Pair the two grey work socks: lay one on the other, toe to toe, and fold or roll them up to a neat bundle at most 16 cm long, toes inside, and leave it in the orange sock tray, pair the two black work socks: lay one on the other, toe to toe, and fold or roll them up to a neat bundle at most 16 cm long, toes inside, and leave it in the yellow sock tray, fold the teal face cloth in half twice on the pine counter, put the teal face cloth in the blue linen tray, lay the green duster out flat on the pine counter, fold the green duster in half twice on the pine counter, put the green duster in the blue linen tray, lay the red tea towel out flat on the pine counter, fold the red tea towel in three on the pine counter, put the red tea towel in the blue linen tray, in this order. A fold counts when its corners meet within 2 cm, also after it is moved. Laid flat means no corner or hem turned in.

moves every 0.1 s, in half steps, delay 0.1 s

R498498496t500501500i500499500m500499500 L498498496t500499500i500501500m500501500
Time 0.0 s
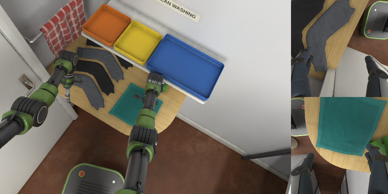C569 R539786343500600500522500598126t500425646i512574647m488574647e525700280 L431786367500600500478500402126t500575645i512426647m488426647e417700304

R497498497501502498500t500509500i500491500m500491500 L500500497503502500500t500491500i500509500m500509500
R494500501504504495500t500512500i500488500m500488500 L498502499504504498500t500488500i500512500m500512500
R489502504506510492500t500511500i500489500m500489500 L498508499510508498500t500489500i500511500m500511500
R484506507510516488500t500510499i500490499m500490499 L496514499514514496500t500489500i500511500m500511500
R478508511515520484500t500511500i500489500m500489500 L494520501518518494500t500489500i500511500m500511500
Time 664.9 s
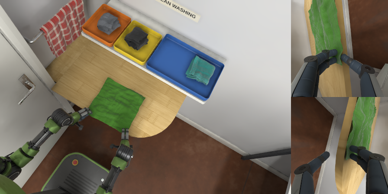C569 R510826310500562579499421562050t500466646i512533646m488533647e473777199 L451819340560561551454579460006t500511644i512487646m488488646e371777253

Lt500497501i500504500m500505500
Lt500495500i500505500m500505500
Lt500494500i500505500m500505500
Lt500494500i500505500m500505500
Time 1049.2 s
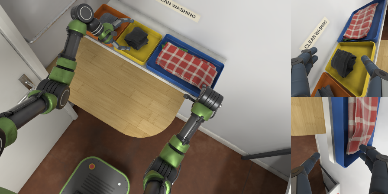C569 R599731342529573562531432566100t500441645i512557647m488558647e543706250 L507705407587538532498566425111t500565646i512437647m488437647e436697322

hold
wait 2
R491508498496500502500
R484518497493500505500
R483526496491500505500
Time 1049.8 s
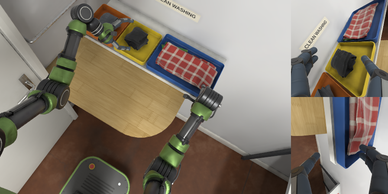C569 R598733342529574561532433567100t500441645i512557647m488558647e543706250 L507705407587538532498566425111t500565646i512437647m488437647e436697322

R487530494491500505500
R494530495491500505500
R497530497492500504500
R502528501
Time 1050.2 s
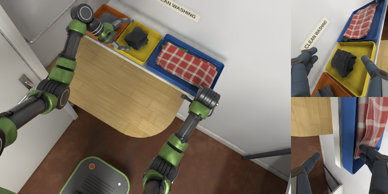C569 R597738342527578557534437570100t500441645i512557647m488558647e543705251 L507705407587538532498566425111t500565646i512437647m488437647e436697322

R502524504
R503518505
R503512505
R505506507
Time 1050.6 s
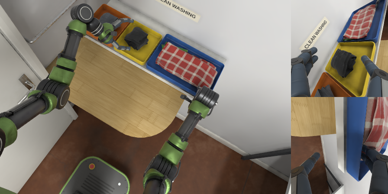C569 R597741343526579556534438571100t500441645i512557647m488558647e543705252 L507705407587538532498566425111t500565646i512437647m488437647e436697322

R506502508
R506500508
R507500511i500501499m500499500
R507500511
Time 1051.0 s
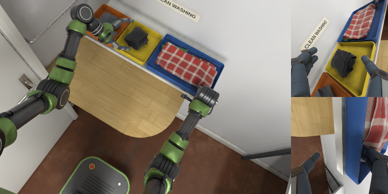C569 R598741344526578556534438571100t500441645i512557647m488559646e544704253 L507705407587538532498566425111t500565646i512437647m488437647e436697322

R508500512
R507500511
R507500511
R505500509
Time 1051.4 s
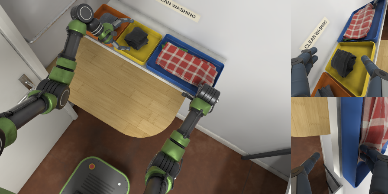C569 R599741346527578556534438571100t500441645i512558646m488558646e545703255 L507705407587538532498566425111t500565646i512437647m488437647e436697322

Ri500500501m500499501
R502500504
Rm500498501
hold
